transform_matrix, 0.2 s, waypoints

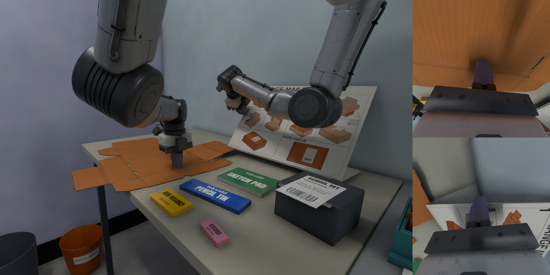R 454 -356 164, 14 -66 -74, -4 -75 66, 0. L 456 -17 16, 0 -5 -100, -12 -99 5, 0. Base. Camera -85 368 260, 70 -67 -23, -69 -72 1
right matrix: 0.989 -0.037 0.142 0.454 0.067 -0.749 -0.659 -0.356 0.131 0.661 -0.739 0.164; gripper: 0.000
left matrix: 0.993 -0.121 0.003 0.456 -0.121 -0.991 -0.054 -0.017 0.010 0.053 -0.999 0.016; gripper: 0.000
base: 0.000 0.000 0.000

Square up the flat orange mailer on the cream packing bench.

right matrix: 0.989 -0.032 0.143 0.449 0.072 -0.744 -0.664 -0.363 0.128 0.667 -0.734 0.156; gripper: 0.005
left matrix: 0.992 -0.123 -0.001 0.448 -0.123 -0.992 -0.006 0.012 -0.001 0.006 -1.000 -0.004
